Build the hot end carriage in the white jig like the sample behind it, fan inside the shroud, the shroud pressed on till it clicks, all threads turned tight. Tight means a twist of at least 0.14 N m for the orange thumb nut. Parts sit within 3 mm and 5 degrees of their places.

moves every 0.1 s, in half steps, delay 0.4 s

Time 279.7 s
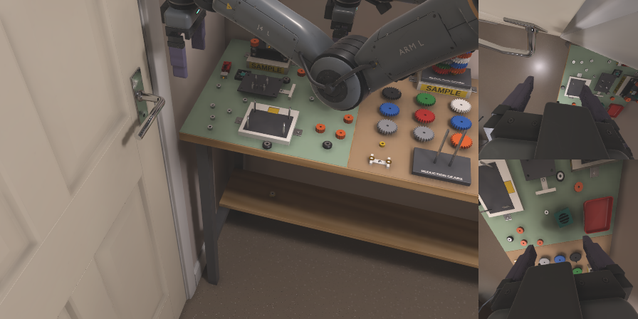C546 R562677508500600500529500596094e647633479 L474650458500600500529500596094e542616403

hold
L504504491
L508512476
L514524454
L524534433e541540463
L528540420e555546458
L529544413e557542459
L528544411e558538460
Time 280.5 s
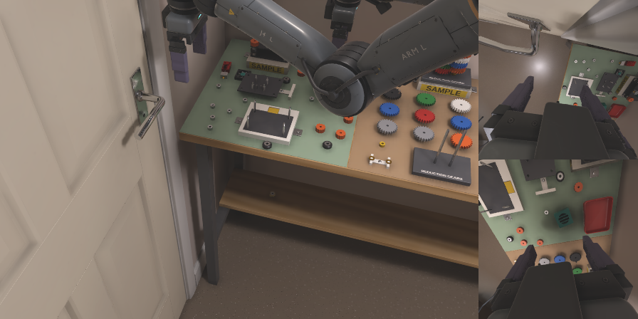C546 R562677508500600500529500596094e647633479 L476653453500600500529500596094e545620399

L530544410e559532462
L530544412e559526467
L530544412e558520472
L529544413e555518471
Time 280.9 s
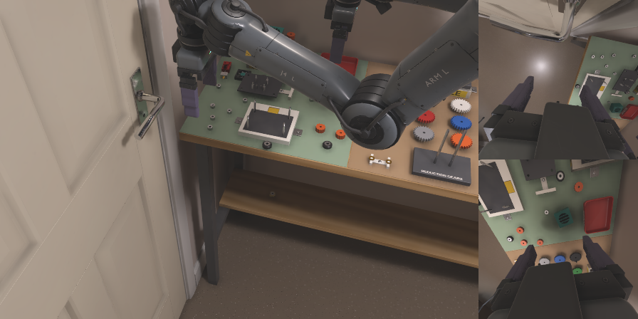C546 R562677508500600500529500596094e647633479 L482662434500600500529500596094e558629390

L529544413e554516469
L530544410e552514466
L530544410e550510467
L530544412
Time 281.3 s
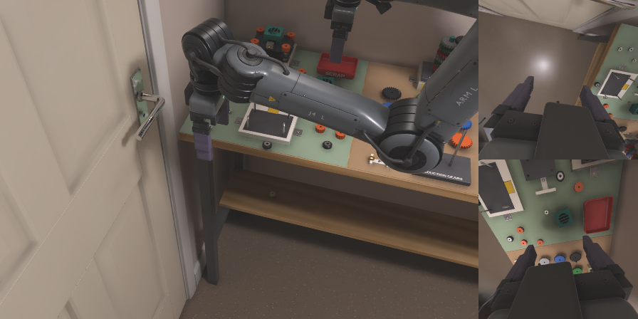C546 R562677508500600500529500596094e647633479 L488672415500600500529500596094e571634383

L530544414
L529544413
L529542413
L529542413
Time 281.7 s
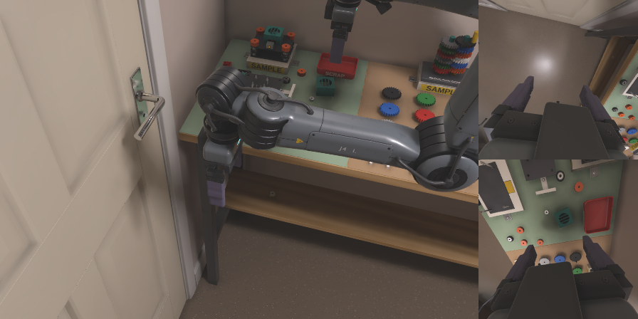C546 R562677508500600500529500596094e647633479 L495681395500600500529500596094e582637376

L529544413
L528540420
L523534432
L517526450
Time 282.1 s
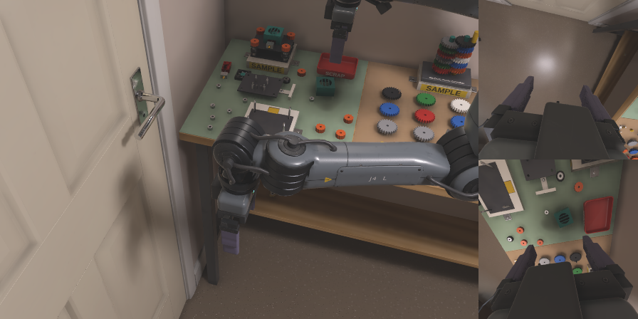C546 R562677508500600500529500596094e647633479 L501691375500600500529500596094e591637373

L511516465
L506508481
hold
hold
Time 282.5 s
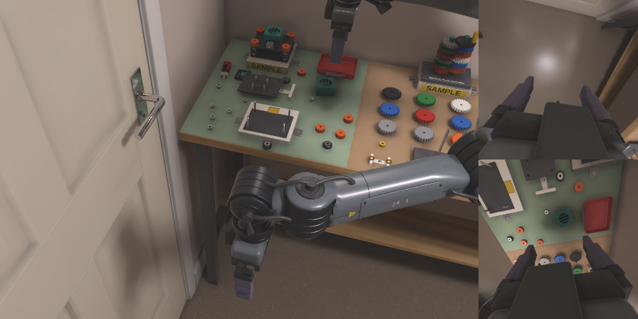C546 R562677508500600500529500596094e647633479 L506699360500600500529500596094e594637371

hold
B503504496
B511512487
B522523475
B532533465
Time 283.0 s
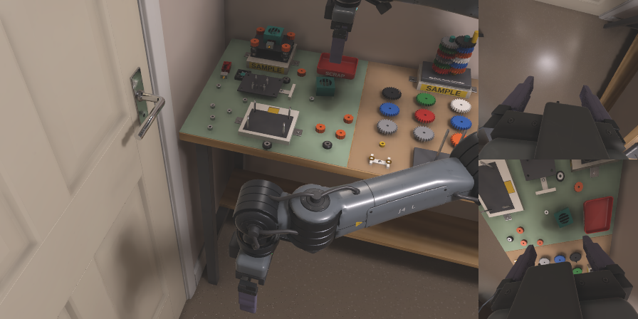C546 R562677508500600500529500596094e647633479 L507700358500600500529500596094e595637371

B537538459
B538539458
B535535461
B527528469
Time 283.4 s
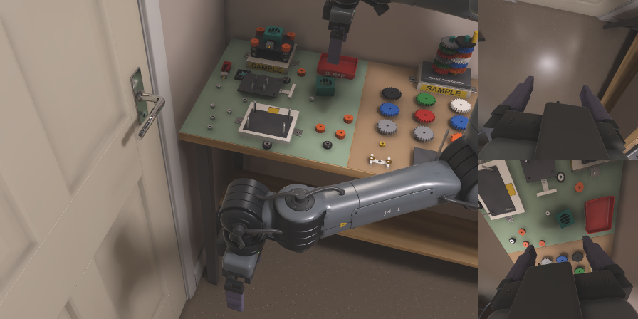C546 R559677506500600500534500594094e640633470 L496700359500600500534500594094e580637366

B517518480
hold
hold
hold
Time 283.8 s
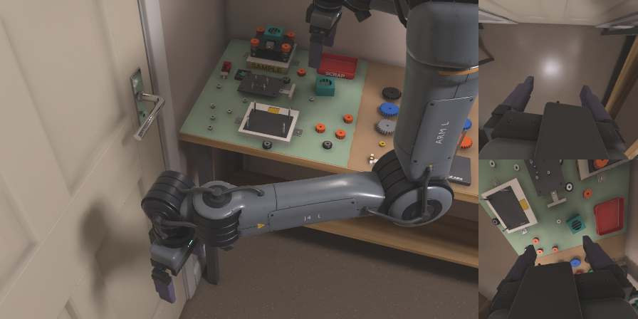C546 R548677501500600500545500589094e626633457 L467700363500600500545500589094e554637360

hold
hold
hold
R485508497500502500460
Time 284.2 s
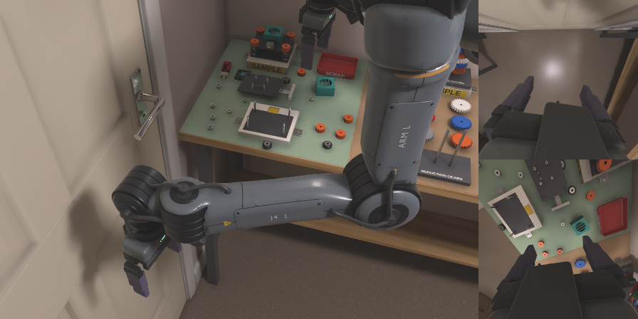C546 R547677501500600500547500588094e625633456 L464700365500600500547500588094e552637360

R465516494500506500460
R441526490500510500460
R421536487500512500500
R408542485500514500460
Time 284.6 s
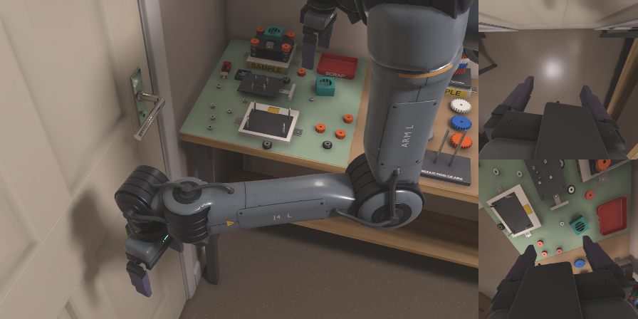C546 R547677501500600500548500588094e624633457 L463700365500600500547500588094e552637360

R405544482500514500462
R405544482501514502500
R408544483499514503500
R408544483499514503500
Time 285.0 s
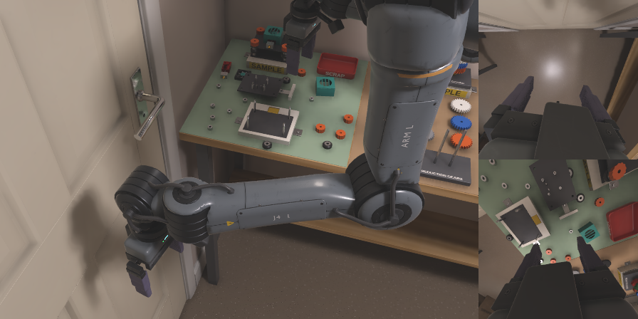C546 R532684499501600500554500584058e613636465 L463700365500600500547500588094e552637360

R407542481500514500500
R418538486500512500500
R435534489501508502500
R459530490501506502500
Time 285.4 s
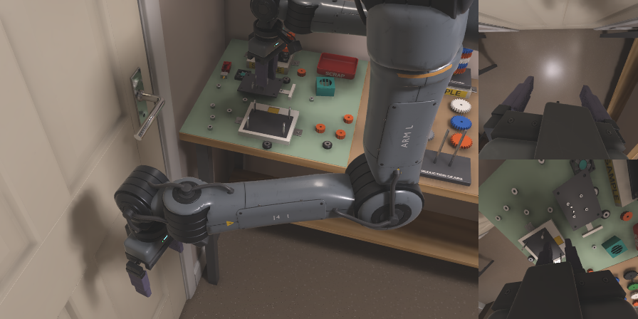C546 R512694495500600500563500577027e596637470 L463700365500600500547500588094e552637360

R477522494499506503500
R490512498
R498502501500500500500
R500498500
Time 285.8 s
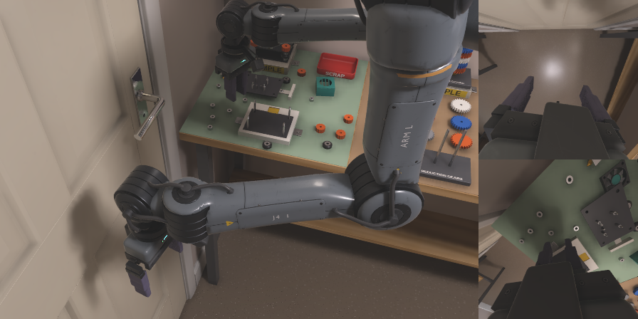C546 R495702492501600500569499572027e581635471 L463700365500600500547500588094e552637360

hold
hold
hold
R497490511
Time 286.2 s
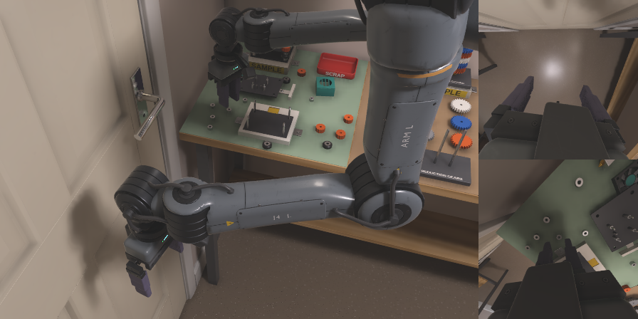C546 R493704492500600500571500571027e580634471 L463700365500600500547500588094e552637360

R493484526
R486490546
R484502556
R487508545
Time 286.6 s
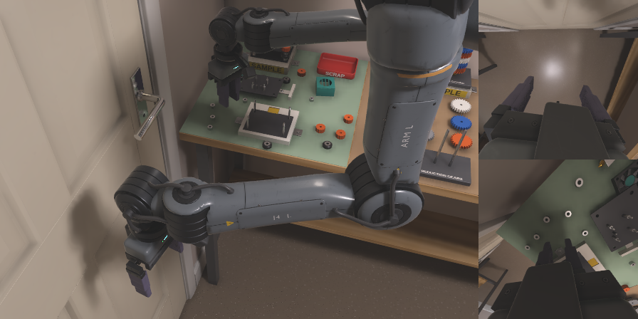C546 R493704492500600500571500571027e580634471 L463700365500600500547500588094e552637360

R495512525
R498510510
hold
hold
